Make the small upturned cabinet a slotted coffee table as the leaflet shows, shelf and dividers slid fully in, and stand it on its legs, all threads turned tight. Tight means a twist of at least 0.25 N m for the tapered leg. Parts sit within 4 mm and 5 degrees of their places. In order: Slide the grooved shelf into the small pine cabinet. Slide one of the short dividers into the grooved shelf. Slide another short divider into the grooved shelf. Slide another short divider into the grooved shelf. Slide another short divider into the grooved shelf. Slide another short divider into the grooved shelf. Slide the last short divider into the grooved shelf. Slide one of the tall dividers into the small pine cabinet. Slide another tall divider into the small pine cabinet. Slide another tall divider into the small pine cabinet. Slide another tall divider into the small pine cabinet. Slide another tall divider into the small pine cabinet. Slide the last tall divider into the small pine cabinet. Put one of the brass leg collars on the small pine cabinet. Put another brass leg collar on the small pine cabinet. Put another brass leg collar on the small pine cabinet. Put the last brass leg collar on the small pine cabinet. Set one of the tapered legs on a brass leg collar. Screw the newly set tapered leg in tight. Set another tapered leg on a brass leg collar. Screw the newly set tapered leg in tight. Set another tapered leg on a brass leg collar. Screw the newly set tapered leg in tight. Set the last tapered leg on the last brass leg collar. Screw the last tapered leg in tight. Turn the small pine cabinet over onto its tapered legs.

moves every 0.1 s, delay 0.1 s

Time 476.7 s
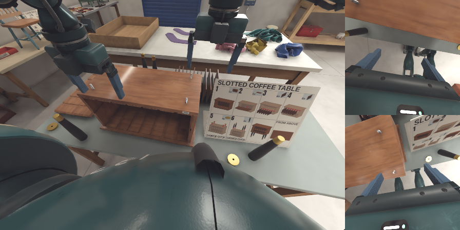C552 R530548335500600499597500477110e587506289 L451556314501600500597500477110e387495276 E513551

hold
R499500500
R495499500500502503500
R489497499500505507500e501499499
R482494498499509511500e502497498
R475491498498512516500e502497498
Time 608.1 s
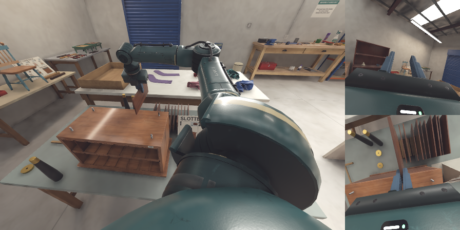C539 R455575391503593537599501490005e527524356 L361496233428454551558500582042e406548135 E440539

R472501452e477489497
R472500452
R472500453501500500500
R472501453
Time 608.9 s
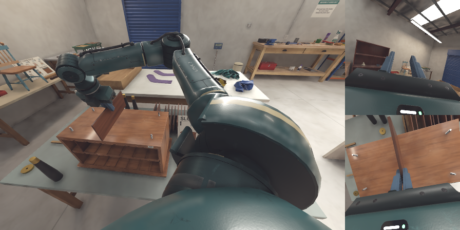C539 R430576349503592539599501489005e499516349 L361496233427454551558500582042e406548135 E440539

R472500452501500500500e461495480
R472500453e461496477
R471500453e461498474
R471500453501500500500e462499471
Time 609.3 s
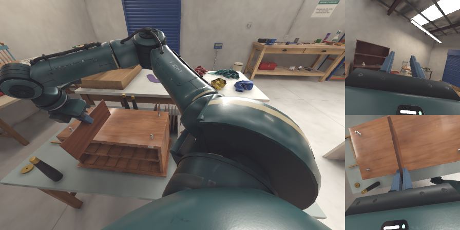C539 R417576329504592540599501489005e482515339 L361496233427454551558500582042e406548135 E440539

R472501453e463500468
R472503453e464503465
R473507455501500500500e467507464
R477521463e471514469
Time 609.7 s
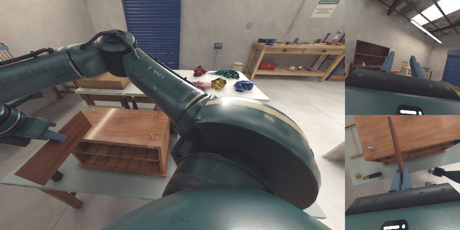C539 R405577308505591541599500488005e466516324 L361496233427454551558500582042e406548135 E440539

R483536472e477521477
R490548485500500501500e485525487
R496554495e491527495
R499553500
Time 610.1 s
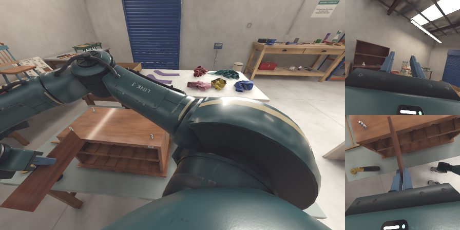C539 R400596300505591542599500488005e458526316 L361496233427454551558500582042e406548135 E440539

R500549501
R500538500
R500525500
R501512500
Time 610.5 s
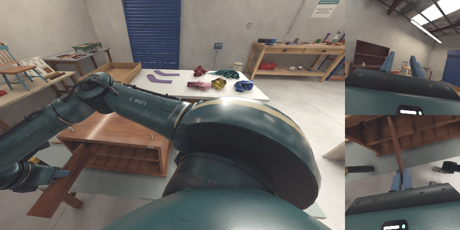C539 R400613300505591542599501488005e457537315 L361496233428454551558500582042e406548135 E440539

R500504500
hold
R500500500
hold
hold
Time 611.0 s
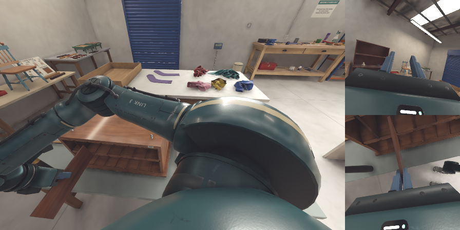C539 R400615300504591542599501488005e457537315 L361496233428454551558500582042e406548135 E440539

E502501
E518503
E547508
E581514
E611519
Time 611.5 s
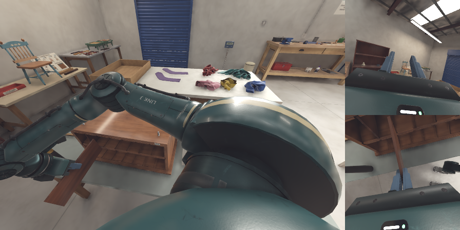C540 R413614316511591540596501472005e471537322 L364495256437454562570500571042e392547152 E449540

E627522
E629522
E613519
E583514
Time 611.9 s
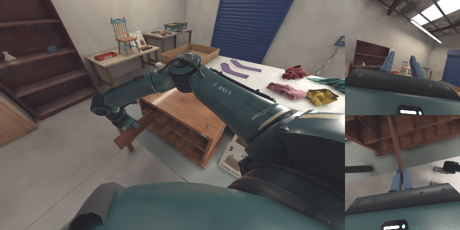C546 R471612350530591529568501427005e524535325 L398493324478454586597500525042e369545220 E480546

hold
hold
hold
hold
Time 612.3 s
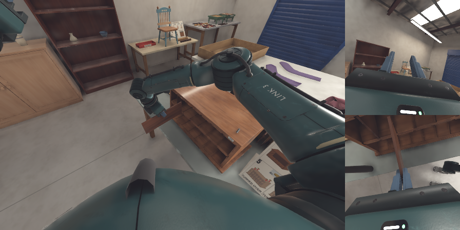C547 R491611353534591524556501417005e539534321 L414493340492454588600500509042e369545242 E489547

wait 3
R501500500
R503500502
R504499503
R504499503
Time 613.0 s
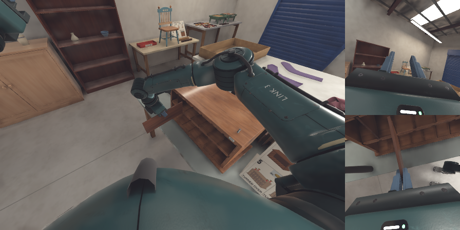C547 R492611354534591524555501417005e540534321 L414493340492454588600500509042e369545242 E489547

R504499503
R505500503
R505501503
R504502502
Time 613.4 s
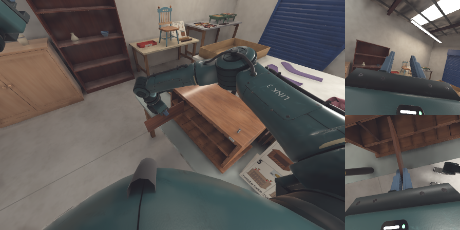C547 R494611355534591524555501417005e542534321 L414493340492454588600500509042e369545242 E489547

R503503502
R503502502499500500500
R504501503499500501500
R504499503
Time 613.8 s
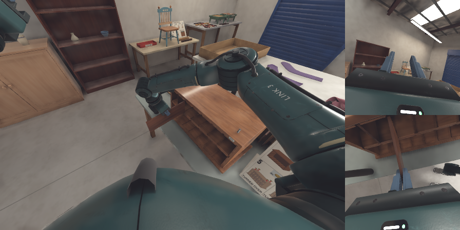C547 R496612356534591523555500417005e543534321 L414493340492454588600500509042e369545242 E489547

R504499502
R504498503499500501500e505494500
R504498503
R505498503499500501500
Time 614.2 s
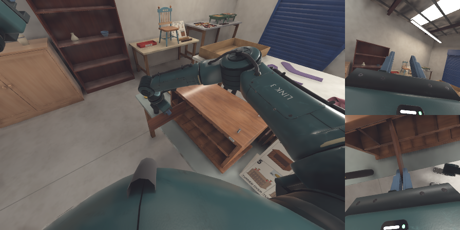C547 R497612358533592523556500417005e545533322 L414493340492454588600500509042e369545242 E489547

R504499502
R504498502500500501500
R504498502499500501500
R504498503499501501500
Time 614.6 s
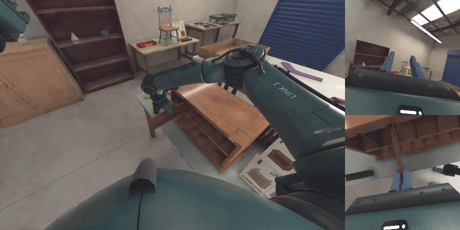C547 R499611358532592522556501417005e547533322 L414493340492454588600500509042e369545242 E489547

R503499503
hold
hold
hold
